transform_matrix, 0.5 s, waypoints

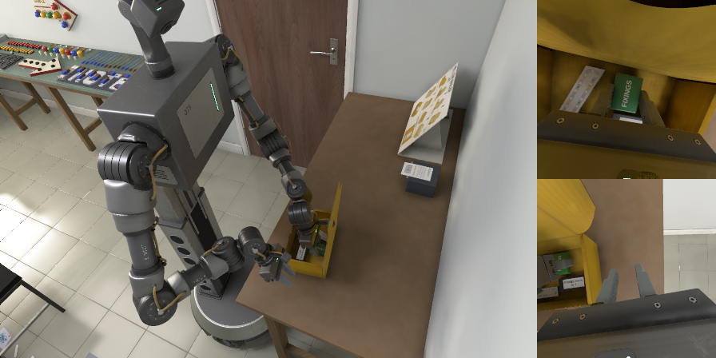R 403 -203 903, 50 -1 -87, 6 -100 5, 30. L 455 -18 815, 26 0 -97, 0 -100 0, 44. Base. Camera 622 -677 1944, -30 62 -73, 94 30 -13
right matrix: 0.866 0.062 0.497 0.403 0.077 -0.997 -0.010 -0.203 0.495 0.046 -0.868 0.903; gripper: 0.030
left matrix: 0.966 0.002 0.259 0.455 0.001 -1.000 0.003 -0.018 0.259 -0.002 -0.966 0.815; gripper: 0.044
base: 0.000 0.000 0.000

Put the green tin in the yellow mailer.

right matrix: 0.865 0.062 0.497 0.403 0.077 -0.997 -0.010 -0.203 0.495 0.046 -0.867 0.903
left matrix: 0.966 0.002 0.260 0.457 0.002 -1.000 0.002 -0.017 0.260 -0.002 -0.966 0.805; gripper: 0.059
